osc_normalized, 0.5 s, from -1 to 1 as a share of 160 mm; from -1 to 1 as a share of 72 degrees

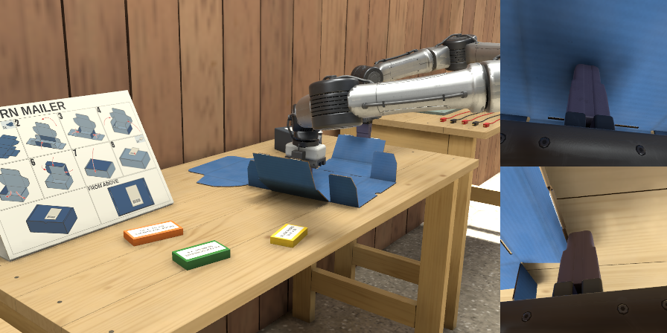R 544 -218 90, 0 0 -100, -5 -100 0, 0. L 586 89 15, 0 0 -100, -100 3 0, 0. Camera -55 1379 451, 51 -82 -26, -85 -53 0

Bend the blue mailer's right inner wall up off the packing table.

[0.021, 0.520, 0.272, 0.000, 0.000, 0.000, 1.00, 0.000, -0.002, 0.000, 0.000, 0.000, 0.000, 1.00]
